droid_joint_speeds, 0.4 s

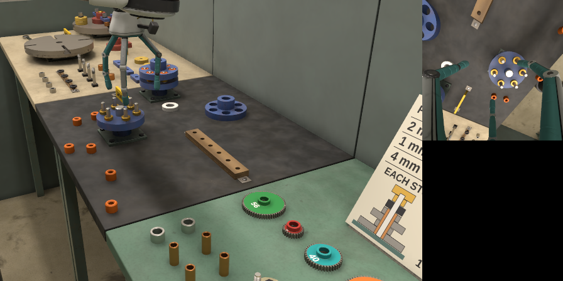R joints 82 22 -93 114 81 -88 -87, 469 41 109, 0 0 -100, -100 -1 0, 131, tips 0 -71 200, 63 37 200, -63 36 200. Torso joints 435. Base. Camera 100 -1052 524, 43 79 -44, 88 -48 1

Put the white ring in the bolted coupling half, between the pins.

[0.01, -0.44, 0.04, -0.89, 0.05, 0.03, -0.46, 0.45, 0.000, 0.042, 0.000, -0.032, -0.019, 0.000, 0.034, -0.017, 0.000, 0.000, 0.000, 0.000, 0.000]
